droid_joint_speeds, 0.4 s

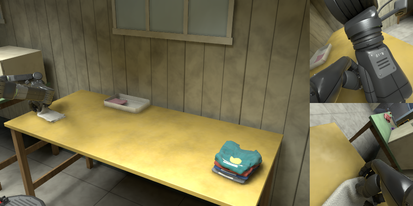R joints 65 1 -83 66 70 -56 -39, 479 131 30, 24 -14 -96, -11 98 -17, 29, tips 16 27 123, 21 70 125, 4 72 125, -12 70 121, -27 73 109. L joints 63 20 -63 48 102 -79 -67, 527 96 59, -22 -7 -97, -3 100 -7, 0, tips 16 -38 124, 22 -53 126, 2 -49 125, -13 -47 122, -28 -49 109. Torso joints 336. Base. Camera -735 -1627 905, 78 48 -39, 52 -85 -2

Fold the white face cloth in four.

[-0.01, 0.01, 0.01, 0.00, 0.02, 0.01, -0.03, 1.00, 0.011, 0.104, -0.044, -0.003, -0.056, -0.018, 0.000, -0.030, -0.011, 0.000, -0.015, 0.000, -0.001, -0.016, 0.000, 0.00, 0.00, 0.00, 0.00, 0.00, 0.00, 0.00, 1.00, 0.000, 0.000, 0.000, 0.000, 0.000, 0.000, 0.000, 0.000, 0.000, 0.000, 0.000, 0.000, 0.000, 0.000, 0.000, 0.000, 0.000, 0.000, 0.000]
